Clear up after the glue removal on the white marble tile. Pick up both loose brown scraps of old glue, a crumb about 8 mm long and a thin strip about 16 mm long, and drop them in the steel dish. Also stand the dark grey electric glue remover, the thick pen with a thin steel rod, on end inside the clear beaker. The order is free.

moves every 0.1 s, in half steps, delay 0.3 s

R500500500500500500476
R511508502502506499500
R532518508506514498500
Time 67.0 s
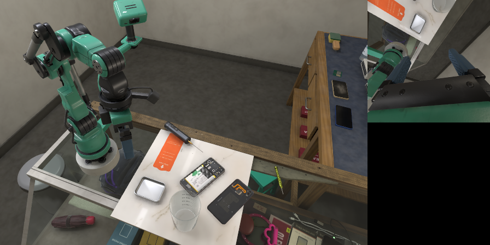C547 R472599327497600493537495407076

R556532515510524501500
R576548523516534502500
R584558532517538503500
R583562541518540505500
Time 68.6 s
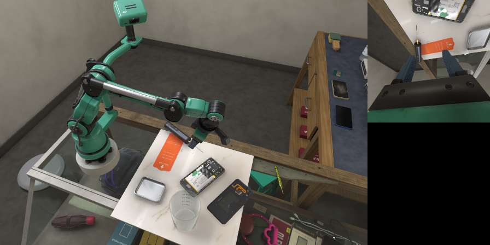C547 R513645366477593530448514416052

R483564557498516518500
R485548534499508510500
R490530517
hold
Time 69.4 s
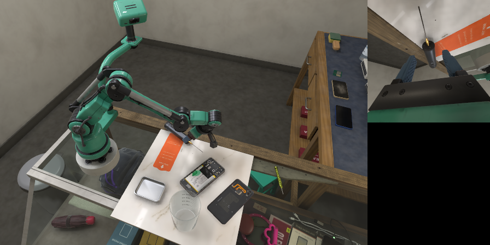C547 R510666386464587535430500428052

R489528512
R486536514
R486536514
R487534513
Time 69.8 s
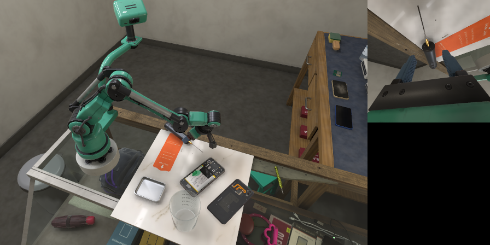C547 R509668387464587535430500429052

R489528512
hold
R498504501
hold
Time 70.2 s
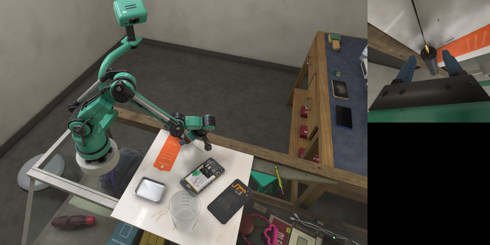C547 R506675390465587535430500429052

R500500500500502500460
R500500500500502500460
R500500500500500500460
R500500500500500500460
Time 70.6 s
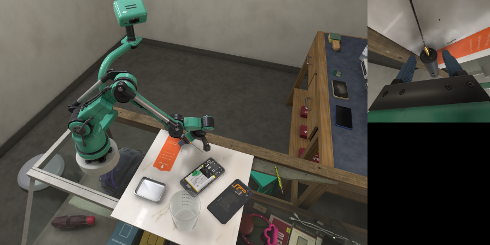C547 R505676391465587535429500429052

R500500500500500500470
hold
hold
hold
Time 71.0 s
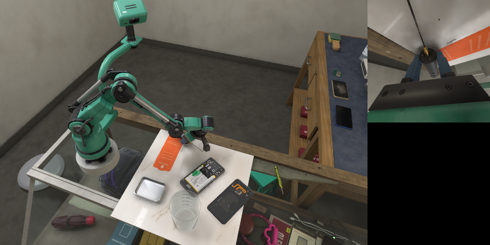C547 R505676391465587535429500430029

hold
hold
R501476497
R502452489497500495500
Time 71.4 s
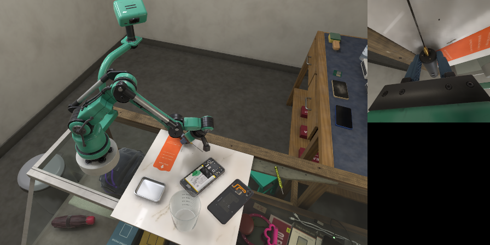C547 R505676391465587536429500430029

R504434463487500485500
R506426438478502471500
R507426418471502464500
R508430408466502460500
